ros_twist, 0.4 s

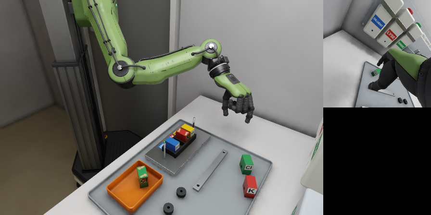R 510 -542 126, 2 -24 -97, 52 -82 22, 42, tips 15 8 125, 16 86 126, 6 44 74, -10 40 66. Camera 205 -1074 537, 10 82 -56, 99 -12 0

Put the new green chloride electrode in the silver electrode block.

twist: {linear: {x: -0.007, y: -0.200, z: -0.068}, angular: {x: 0.29, y: -0.31, z: -0.90}}
gripper: {position: 0.042}
thumb: {thumb_x: 0.000, thumb_y: 0.000, thumb_z: 0.000}
index: {index_x: 0.000, index_y: 0.000, index_z: 0.000}
middle: {middle_x: 0.000, middle_y: 0.000, middle_z: 0.000}
ring: {ring_x: 0.000, ring_y: 0.000, ring_z: 0.000}
